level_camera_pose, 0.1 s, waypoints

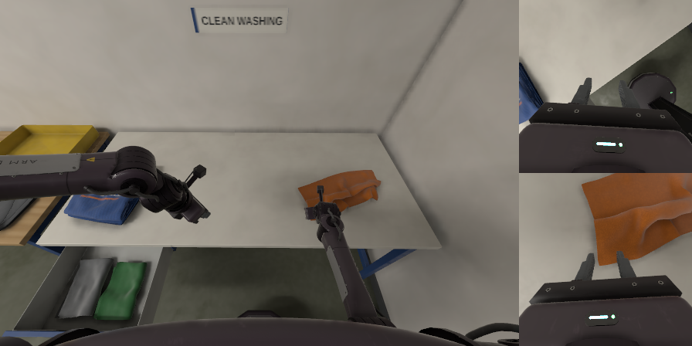R 248 787 430, 8 88 48, 99 -13 7, 41. L -184 540 309, 11 93 35, 74 16 -65, 50. Base. Head 0 50. Camera 1644, 0 77 64, 100 0 0
R562697358508588548599487507041 L454635327511593535574516435050 B500500500 E500500

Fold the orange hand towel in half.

R562697358508588548599487507040 L454635327510593536574517435050
